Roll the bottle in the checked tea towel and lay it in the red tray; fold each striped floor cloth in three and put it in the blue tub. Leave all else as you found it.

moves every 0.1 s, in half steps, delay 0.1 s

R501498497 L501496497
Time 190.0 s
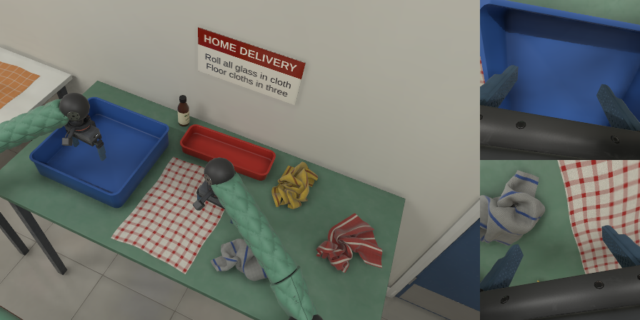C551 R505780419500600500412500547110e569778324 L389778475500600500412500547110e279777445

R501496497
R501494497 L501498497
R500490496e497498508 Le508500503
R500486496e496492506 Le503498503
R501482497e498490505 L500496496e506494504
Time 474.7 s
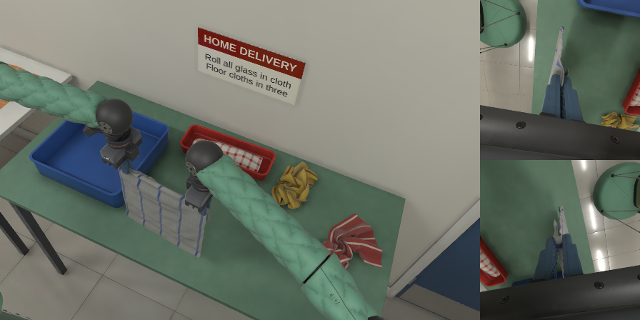C551 R496731391500600500454500411009e575691295 L439731421500600501547499588003e317681452

hold
R497496493 L494498491498500501500
R495496487 L493498483498498501500
R492498475498498501500 L490498469498496501500
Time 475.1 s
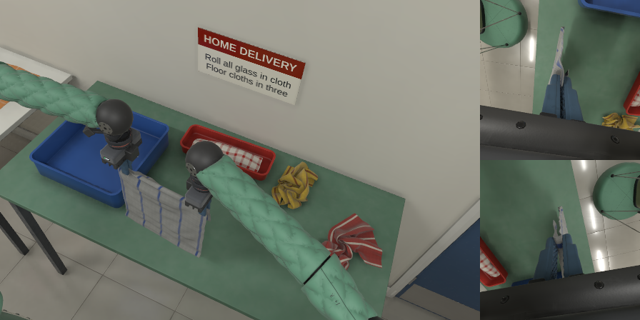C551 R496731390500600500454500411009e576691295 L439731420500600500546500589003e317681452

R492498464494496502500 L487498456496496501500
R491498456494496502500e504504483 L484498444494496502500
R490500452494494502500e505502479 L485500439493496503500
R487502451493494503500 L481502441493496505500
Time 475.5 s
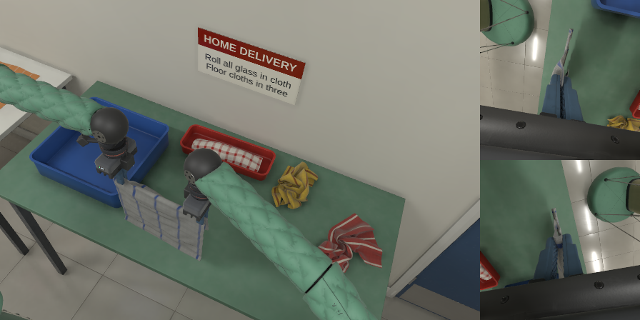C551 R494731382499600497456497410009e576691291 L436731410499600497544503590003e318681452

R486502454493494503500 L481502445493494505500e507496502
R483502457494496502500 L480504450494496502500
R480506454494498502500 L478508450494498502500
R477512453494498502500 L476514451494498502500
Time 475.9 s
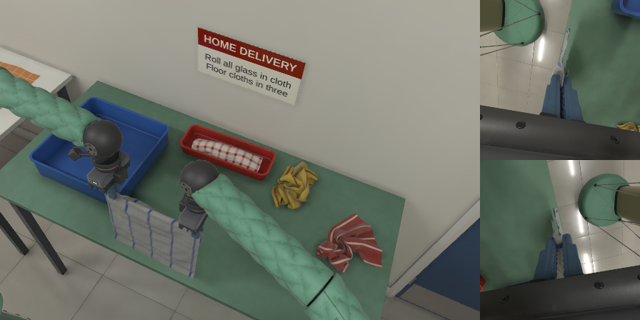C551 R492732372497600492460492409009e577692286 L433732398497600493541508591003e319679451

R477518453494500502500 L477518453494500502500
R479522459494500502500 L479522459494500502500
R482528466494500502500 L482528466494500502500
R490530480e503514497 L488532481e503520507
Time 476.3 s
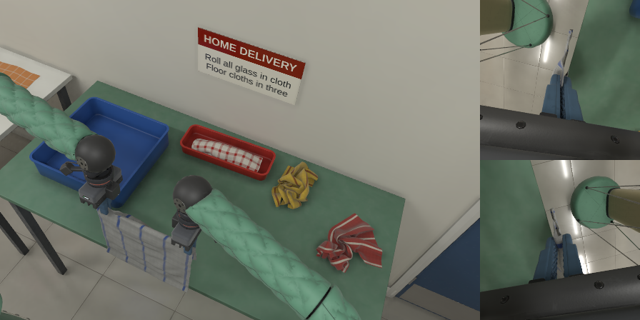C551 R487737363496599488460488409009e578695282 L429737389495599489540512591003e320681452

R494534491e503514501 L493536492498500501500e502518506
R497538497e502520506 L495538498
R495542498e503524507 L496542500
R497540499e503526507 L497540499
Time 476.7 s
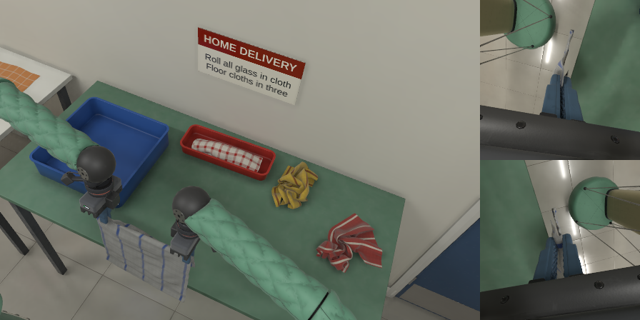C551 R487745362495599487460486409009e579698281 L428746388494599488540513591003e320684453

R498536501e504520505 L498536501
R500530506 L500530506
R503522514502500499500 L503524512502500499500
R508518525504500499500 L507518523504500499500
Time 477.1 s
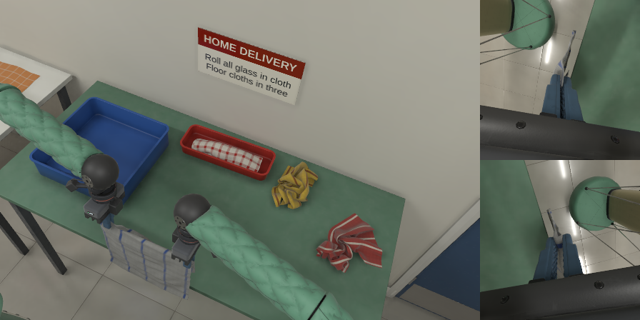C551 R487753363495599487460486409009e579701281 L429753389494599488540513591003e321689454

R512516532504500499500 L511516532504500499500
R513518533506500498500 L513518538504500499500
R514522535 L512522536506500498500
R514524535505500496500 L511526534506500498500
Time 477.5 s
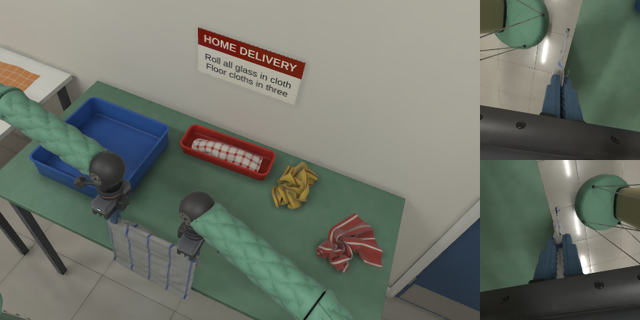C551 R490758370496599490460490409009e579704284 L432758396495599491540511591003e321692455

R512528536505500496500 L512530536505500496500
R513532538506500498500e498512522 L513532538505500496500
R515536539507500497500 L514536540507500497500
R515536539507500497500 L516538541507500497500e510518505
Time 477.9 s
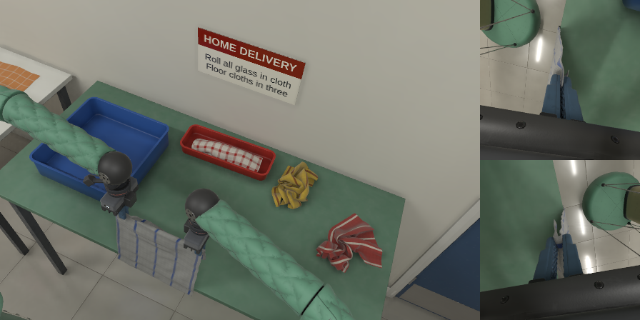C551 R494765378498600494460493409009e579706287 L435765404498600494540506591003e321696456

R516538541506500498500 L516538541506500498500
R517540543505500496500 L517540543506500498500
R517540543505500496500 L515542544506500498500
R517542543506500498500 L516540545506500498500
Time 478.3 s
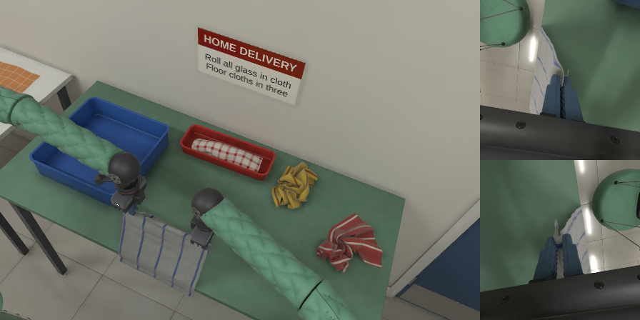C551 R498774387500600497459497409009e579710291 L439774413499600498540502591003e323700457

R517540543 L515540544
R517542543 L517542543e515526505
R518544545 L518544545e515526505
R518548547 L519548548e515528505
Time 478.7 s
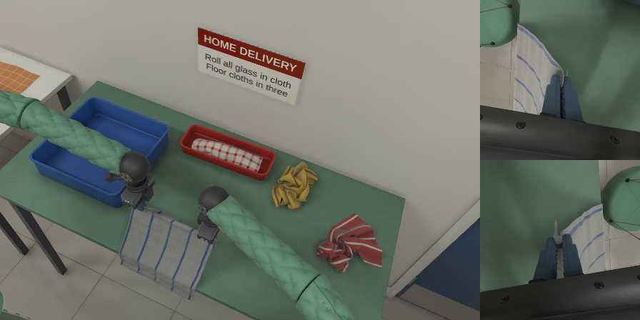C551 R502784397500600499459499409009e578714296 L444784423499600500540501592003e324705458

R519548548e490518540 L517550549
R519546548 L519546548
R519542548 L517544549
R518544547 L516544547
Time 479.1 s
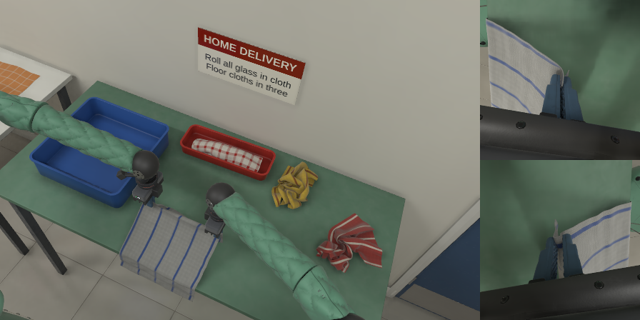C551 R507795407500600499459499409009e576718303 L448795434499600500540501592003e327710458

R519540548 L519540548
R521536548 L519538548
R521532548498500501500 L519534548498500501500
R518528547494500502500 L518528547494500502500
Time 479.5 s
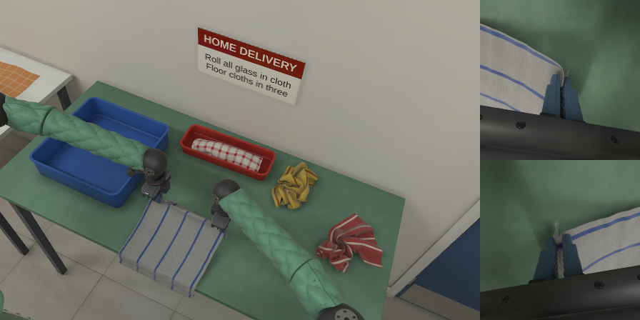C551 R512804418500600499459499409009e574723310 L453804444499600499540501591003e331716459

R518526547491500504500e477516556 L518526547491500504500e537524502
R518522547491500504500e474516560 L518524547489500504500
R519520548491500504500e472520560 L517522549489500504500
R518520545489500504500e471522559 L518518545491500504500
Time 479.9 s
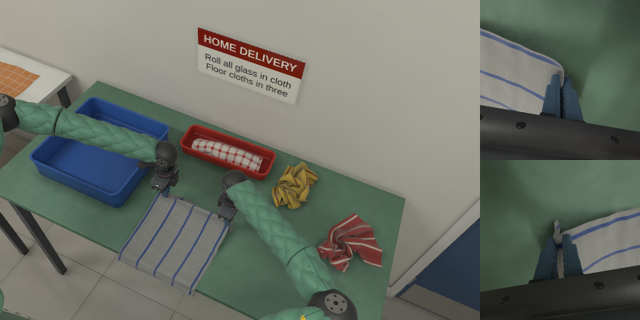C551 R516810428496600492460491409009e571726319 L457810455496600492540509591003e336720459

R517516543489500504500e470522559 L517516543491500504500
R516510541490500502500e470518555 L517510543491500504500
R517506538492500501500e470516555 L516508541493500503500
R515506539494500502500e470516550 L514508540494500502500
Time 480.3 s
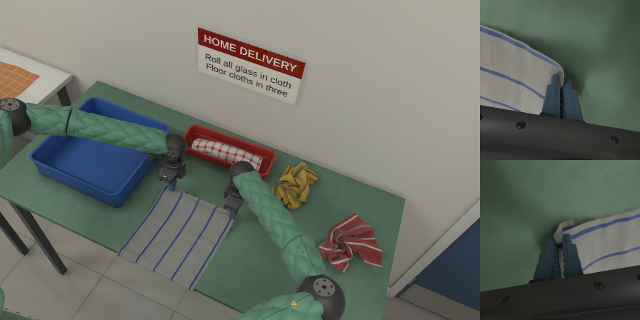C551 R520814438493598484460482410009e566729329 L462814464493599484540517590003e343724459

R515504539496500501500e470518548 L513506538494500502500
R515504537496500501500e469516547 L515502537496500501500
R514504535496500501500e467516552 L514504535496500501500
R516502535496500501500 L514502535496500501500
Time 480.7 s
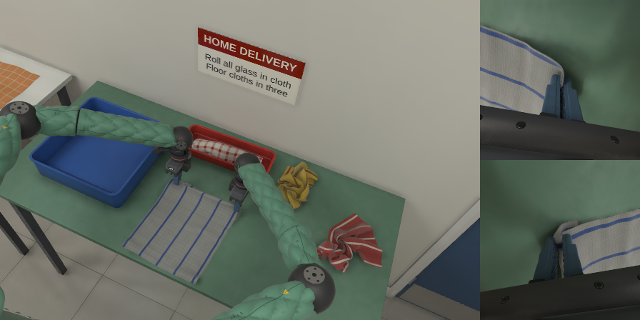C551 R524816446491598480460478411009e562730337 L465816473492598480539521589003e349727459

R514500535496500500500 L513502533496500501500
R512500530496500500500 L510500531497500503500
R507500523 L507500523497500503500
R508498514498498501500 L504496516
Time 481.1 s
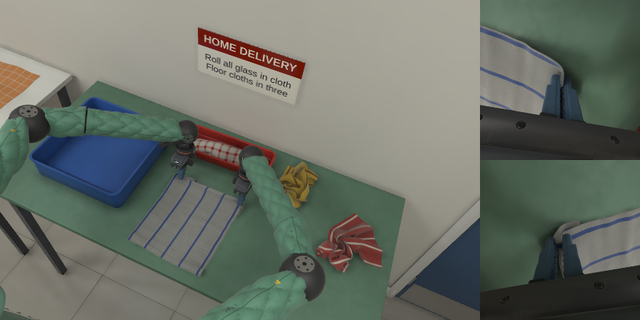C551 R527817454490597477460475412009e557732344 L469817480490597477539525589003e355729458

R503496507 L502496510
R499496503 L500496504500500500500
hold
hold
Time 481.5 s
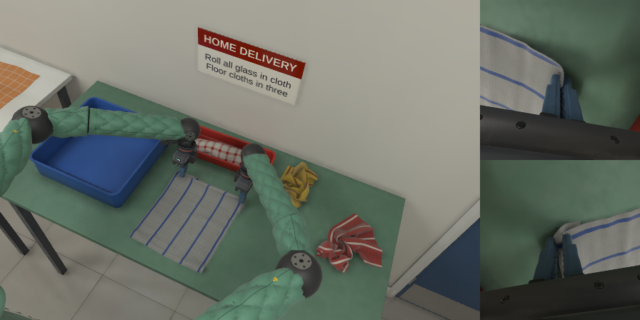C551 R528817455490597476461474412009e555732346 L469817482489597477539526588003e357730458

L497498499500500500514
L497496499500500500506
R500496500
hold
R497496499500500500513 L499496498500500500515
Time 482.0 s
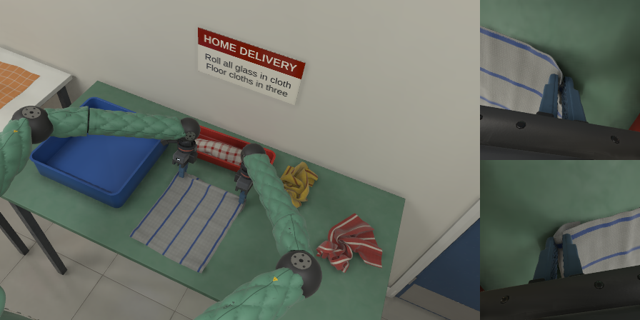C551 R528817456490597476461474412009e555732346 L469817482489597477539526588008e357730457

R497496499
R500494500500500500521 L500496500500500500523
hold
R497492499 L498492501
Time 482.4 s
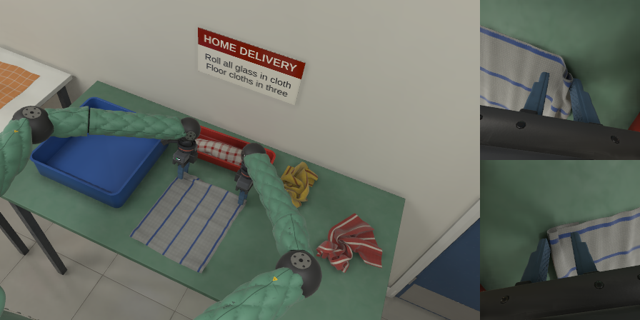C551 R529816456490597476461474412030e555732346 L469816482489597476539526588031e357730457

R497482499502500499500 L497480499502500499500
R497466499504500499505 L499466498504500499505e514492499
R497454499507500497500 L499454498507500497500e511480500
R494452496507500497500 L498452494507500495500
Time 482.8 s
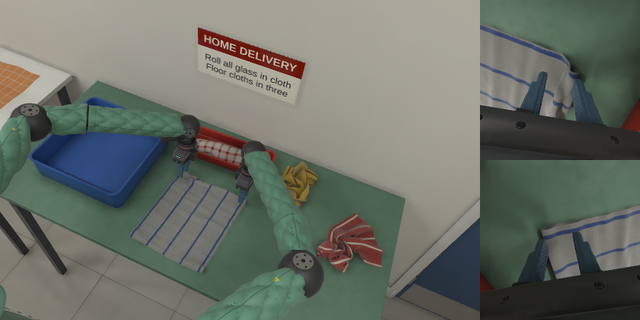C551 R529812456491597478461476411035e556730345 L470812482490597478539524589036e356727458

R489460487509502496500 L493462488509500494500
R482476475509504494503e509492486 L484480476509502496503
R471486453510502494500e519494471 L476486456511504496500
R459488434511502496500e526496457 L466488440511504496500
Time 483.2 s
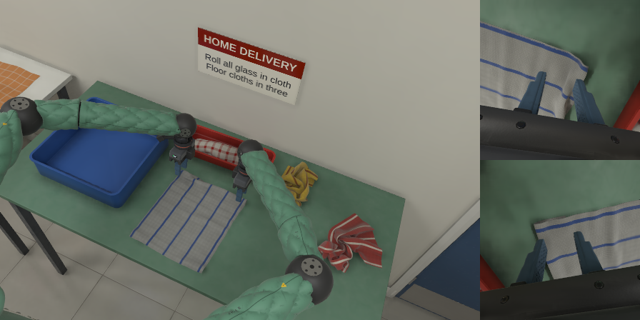C551 R526805452494599485459484410038e560726340 L468806479493599485541516590039e351722459

R452490422511504496500e528502452 L461490427511502496500
R451492420509504496500e524504456 L459494424509502494500e458500503
R453500424507502497500e520506462 L461498427507502495500e465500503
R455504430507502497500e515504468 L462502431507502497500e473500502
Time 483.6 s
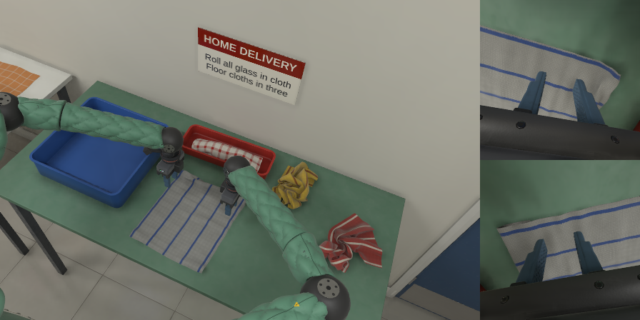C551 R516804436497600493457493410038e567724327 L460804463497600493543507590039e339719459

R454516428506502498500e512514471 L460518430506502498500e475514501
R456520427504502499500e514516469 L461520429506502498500e477512501
R461526434504502499500e508522477 L465524439504502499500
R468528446506500498500e506520483 L471528449503502497500
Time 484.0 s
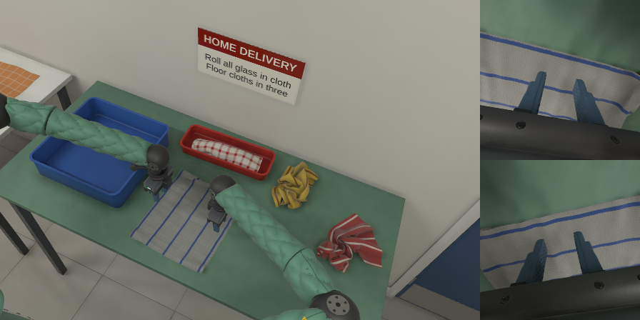C551 R507808421499600498455498411038e571724318 L452808449499600499544502590039e331718459

R479530463504500499500 L479534463
R487534479 L487534479502500499500
R494534490 L494532490
R495532493 L495532493
